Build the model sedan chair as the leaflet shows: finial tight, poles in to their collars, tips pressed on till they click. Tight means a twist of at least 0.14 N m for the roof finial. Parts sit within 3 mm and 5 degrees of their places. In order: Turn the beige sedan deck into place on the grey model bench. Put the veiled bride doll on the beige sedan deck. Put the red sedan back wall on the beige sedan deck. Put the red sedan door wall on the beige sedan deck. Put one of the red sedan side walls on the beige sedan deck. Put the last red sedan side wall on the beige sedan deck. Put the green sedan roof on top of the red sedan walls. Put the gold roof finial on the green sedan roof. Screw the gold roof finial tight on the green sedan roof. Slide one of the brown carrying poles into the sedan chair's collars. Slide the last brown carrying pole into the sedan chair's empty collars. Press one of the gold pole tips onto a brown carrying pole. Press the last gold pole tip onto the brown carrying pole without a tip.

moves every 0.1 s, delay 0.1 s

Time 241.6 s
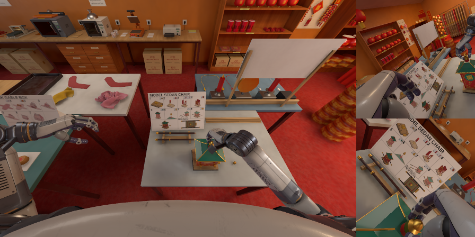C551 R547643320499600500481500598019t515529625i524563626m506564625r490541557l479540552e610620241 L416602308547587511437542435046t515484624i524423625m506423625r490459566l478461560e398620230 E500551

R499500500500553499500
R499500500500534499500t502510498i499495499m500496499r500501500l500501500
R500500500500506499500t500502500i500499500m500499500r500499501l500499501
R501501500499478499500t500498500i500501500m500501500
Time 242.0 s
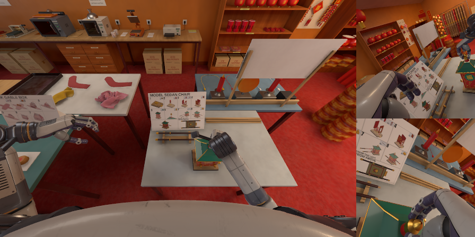C551 R548643320499600500540500592020t515529625i524564626m506565625r490542556l478541551e587632240 L416602308547587511437542435046t515484624i524423625m506423625r490459566l478461560e398620230 E500551

R501501499499455499500t500496500i500503500m500503500r500499500e556476497
R500501499499441499500t500494500i500508500m500507500r500499501
R500500499500434500500t500493500i500508500m500509500r500500503l501500502
R500500500500433501500t500496499m500504500r500499504l501499505
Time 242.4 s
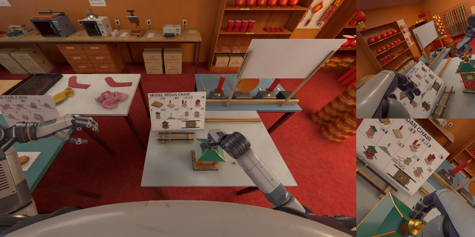C551 R547643320501600499481501598030t515524625i524569626m506569625r490541557l478540552e603625241 L416602309547587511437542435046t515484624i524423625m506423625r490459566l478461560e398620230 E500551

R500499500500434502500l500500504
R501499501499436502500i500500499r500500505l500500502e532461532
R501499501499437501500r500500504l500500502
R500500501500436501500
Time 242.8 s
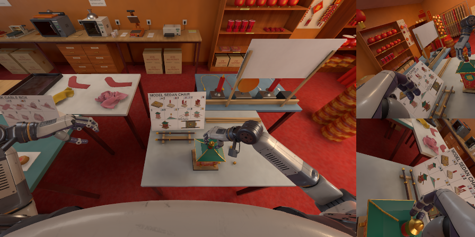C551 R547643320501600499413501549036t515521624i524572625m506572625r490540563l478540556e623607250 L416602308547587511437542435046t515484624i524423625m506423625r490459566l478461560e398620230 E500551

R500500501500434502500r500500502e486497546
R499499501499435502500t500504500i500496500m500496500l500500502
R499499500499444501500
R499499500499458500500m500495500
